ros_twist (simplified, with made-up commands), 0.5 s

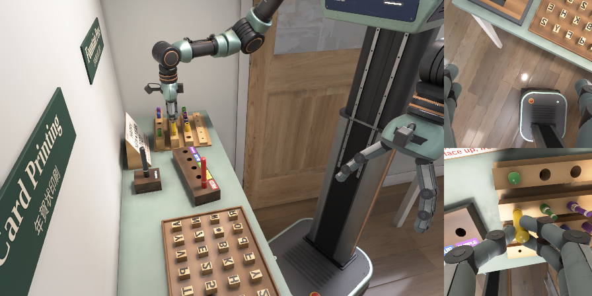R 429 -457 125, -4 -8 -100, -47 -88 9, 3, tips 0 -10 144, 12 10 146, -12 10 146. L 401 265 268, 37 0 -93, 0 -100 0, 126, tips 0 75 145, 12 -74 147, -12 -74 147. Base. Camera 850 393 625, -50 -66 -56, -80 60 0

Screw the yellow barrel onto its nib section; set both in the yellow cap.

right_twist: {linear: {x: -0.011, y: -0.003, z: 0.001}, angular: {x: 0.02, y: 0.00, z: 2.20}}
right_gripper: {position: 0.000}
right_thumb: {thumb_x: 0.000, thumb_y: 0.000, thumb_z: 0.000}
right_index: {index_x: 0.000, index_y: 0.000, index_z: 0.000}
right_middle: {middle_x: 0.000, middle_y: 0.000, middle_z: 0.000}
left_twist: {linear: {x: 0.000, y: 0.000, z: 0.000}, angular: {x: 0.00, y: 0.00, z: 0.00}}
left_gripper: {position: 0.126}
left_thumb: {thumb_x: 0.000, thumb_y: 0.000, thumb_z: 0.000}
left_index: {index_x: 0.000, index_y: 0.000, index_z: 0.000}
left_middle: {middle_x: 0.000, middle_y: 0.000, middle_z: 0.000}
cmd_vel: {linear: {x: 0.000, y: 0.000}, angular: {z: 0.000}}
